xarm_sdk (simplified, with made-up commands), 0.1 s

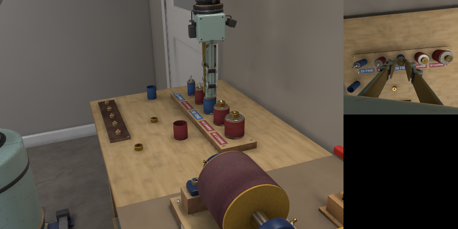R 64 -725 909, 0 0 -100, -97 22 0, 35. Base. Camera -930 -314 1300, 88 -24 -41, -29 -95 -6
arm.set_servo_cartesian([64.4, -725.3, 908.8, 179.9, 0.0, -103.0])
arm.set_gripper_position(170)
base.move(0.0, 0.0, 0.0)

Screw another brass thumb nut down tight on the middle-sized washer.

arm.set_servo_cartesian([64.4, -725.2, 908.7, 179.9, 0.0, -100.1])
base.move(-0.1, 0.0, 0.0)
